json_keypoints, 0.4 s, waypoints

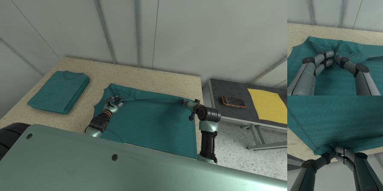R 509 -207 35, 66 16 -73, -6 99 16, 0, tips 0 -8 143, 12 8 145, -12 8 145. L 444 257 39, 92 -5 -38, -4 -100 6, 1, tips 0 8 142, 12 -10 145, -12 -10 145. Base. Head 12 57. Camera 120 14 648, 53 11 -84, 20 -98 0
{"right": {"points": [429.2, -225.8, 122.7, 509.4, -216.8, 33.4, 508.2, -197.0, 36.5], "thumb": [0.0, -7.5, 142.5], "index": [11.5, 8.4, 144.8], "middle": [-11.5, 8.0, 144.5]}, "left": {"points": [332.6, 263.7, 84.3, 443.2, 246.8, 39.7, 443.9, 267.8, 38.6], "thumb": [0.0, 7.8, 142.2], "index": [11.5, -10.5, 145.3], "middle": [-11.5, -10.2, 144.5]}, "base": [0.0, 0.0, 0.000], "head": [0.202, 1.001]}

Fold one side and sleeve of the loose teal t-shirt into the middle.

{"right": {"points": [425.4, -225.4, 118.8, 507.4, -215.9, 31.2, 506.1, -196.2, 34.4], "thumb": [0.0, 13.9, 129.6], "index": [11.5, -10.3, 135.6], "middle": [-11.5, -9.8, 135.5]}, "left": {"points": [325.6, 262.5, 75.8, 438.6, 246.3, 37.4, 439.3, 266.2, 36.4], "thumb": [0.0, -13.3, 129.9], "index": [11.5, 9.2, 135.3], "middle": [-11.5, 8.3, 135.5]}, "base": [-0.7, 0.2, 0.000]}
